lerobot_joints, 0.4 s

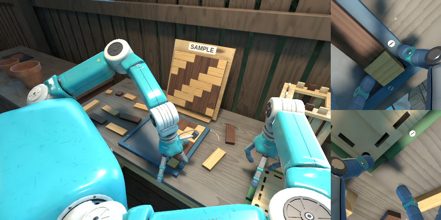R joints 97 66 -81 84 103 -90 -71, 543 -314 71, 1 0 -100, -33 94 0, 42, tips 0 -28 124, 96 0 108, 0 28 123, -94 0 111. L joints 123 14 -91 94 -72 65 30, 346 -112 29, 10 -8 -99, 32 -94 11, 43, tips 0 28 123, 96 0 108, 0 -28 123, -92 0 112. Torso joints 292. Base. Camera 84 -448 588, 45 65 -60, 81 -59 -4
{"right_j1.pos": 97.4, "right_j2.pos": 66.0, "right_j3.pos": -80.7, "right_j4.pos": 84.2, "right_j5.pos": 103.4, "right_j6.pos": -89.6, "right_j7.pos": -70.6, "right_grip.pos": 33, "right_thumb_x.pos": 0.0, "right_thumb_y.pos": -27.8, "right_thumb_z.pos": 123.6, "right_index_x.pos": 95.8, "right_index_y.pos": 0.0, "right_index_z.pos": 108.4, "right_middle_x.pos": 0.0, "right_middle_y.pos": 27.7, "right_middle_z.pos": 122.9, "right_ring_x.pos": -93.9, "right_ring_y.pos": 0.0, "right_ring_z.pos": 110.6, "left_j1.pos": 123.2, "left_j2.pos": 14.2, "left_j3.pos": -91.3, "left_j4.pos": 94.3, "left_j5.pos": -72.5, "left_j6.pos": 64.8, "left_j7.pos": 30.3, "left_grip.pos": 34, "left_thumb_x.pos": 0.0, "left_thumb_y.pos": 27.9, "left_thumb_z.pos": 123.3, "left_index_x.pos": 96.3, "left_index_y.pos": 0.0, "left_index_z.pos": 108.5, "left_middle_x.pos": 0.0, "left_middle_y.pos": -28.5, "left_middle_z.pos": 123.5, "left_ring_x.pos": -92.4, "left_ring_y.pos": 0.0, "left_ring_z.pos": 111.9, "t1.pos": 291.6, "forward.pos": 0.0, "left.pos": 0.0, "turn_left.pos": 0.0}

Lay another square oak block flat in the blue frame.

{"right_j1.pos": 97.4, "right_j2.pos": 66.0, "right_j3.pos": -80.7, "right_j4.pos": 84.2, "right_j5.pos": 103.5, "right_j6.pos": -89.6, "right_j7.pos": -70.6, "right_grip.pos": 33, "right_thumb_x.pos": 0.0, "right_thumb_y.pos": -27.6, "right_thumb_z.pos": 123.6, "right_index_x.pos": 95.0, "right_index_y.pos": 0.0, "right_index_z.pos": 108.9, "right_middle_x.pos": 0.0, "right_middle_y.pos": 27.2, "right_middle_z.pos": 122.6, "right_ring_x.pos": -96.9, "right_ring_y.pos": 0.0, "right_ring_z.pos": 107.7, "left_j1.pos": 123.2, "left_j2.pos": 13.6, "left_j3.pos": -91.2, "left_j4.pos": 93.3, "left_j5.pos": -72.3, "left_j6.pos": 65.0, "left_j7.pos": 29.9, "left_grip.pos": 34, "left_thumb_x.pos": 0.0, "left_thumb_y.pos": 27.2, "left_thumb_z.pos": 123.3, "left_index_x.pos": 95.7, "left_index_y.pos": 0.0, "left_index_z.pos": 108.3, "left_middle_x.pos": 0.0, "left_middle_y.pos": -28.9, "left_middle_z.pos": 123.4, "left_ring_x.pos": -93.8, "left_ring_y.pos": 0.0, "left_ring_z.pos": 110.4, "t1.pos": 291.6, "forward.pos": -0.1, "left.pos": 0.0, "turn_left.pos": 0.0}
